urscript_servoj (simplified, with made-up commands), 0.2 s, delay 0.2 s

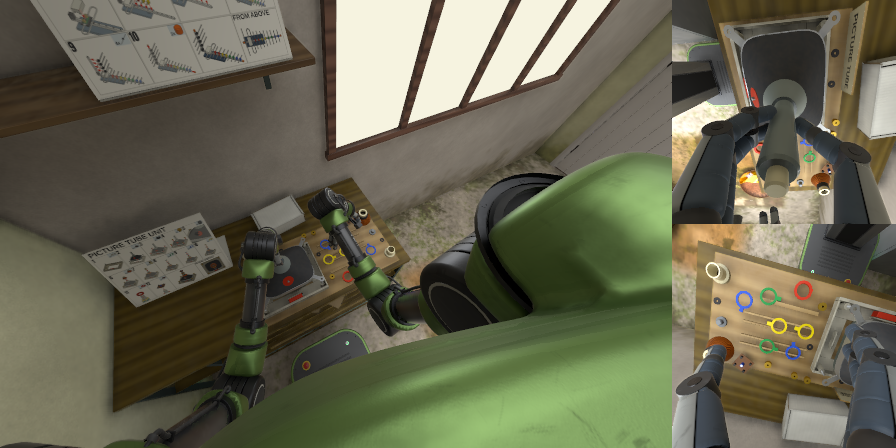R joints -7 3 109 -43 -104 -120, 461 -250 1054, -14 -6 -99, -35 94 0, 126, tips 0 -75 146, 12 74 147, -12 74 147. L joints -30 1 112 -14 -76 -161, 479 23 1060, 0 1 -100, 99 -16 0, 17, tips 0 18 144, 12 -16 146, -12 -17 147. Torso joints 817. Base. Camera 98 -30 1807, 47 -23 -85, -43 -90 0
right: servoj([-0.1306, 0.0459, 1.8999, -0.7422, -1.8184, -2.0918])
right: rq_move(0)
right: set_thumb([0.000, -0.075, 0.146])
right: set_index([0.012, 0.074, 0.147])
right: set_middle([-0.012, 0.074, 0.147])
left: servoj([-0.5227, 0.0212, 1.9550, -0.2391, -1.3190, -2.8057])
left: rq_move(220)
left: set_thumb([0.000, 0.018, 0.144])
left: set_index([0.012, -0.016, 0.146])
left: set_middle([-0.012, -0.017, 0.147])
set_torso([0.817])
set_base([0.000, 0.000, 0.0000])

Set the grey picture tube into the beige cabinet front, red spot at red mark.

right: servoj([-0.1308, 0.0433, 1.9018, -0.7421, -1.8174, -2.0906])
left: servoj([-0.5224, 0.0022, 1.9652, -0.2348, -1.3000, -2.8098])
left: rq_move(250)
left: set_thumb([0.000, -0.011, 0.127])
left: set_index([0.012, 0.008, 0.134])
left: set_middle([-0.012, 0.010, 0.134])
set_base([0.000, 0.000, -0.0001])
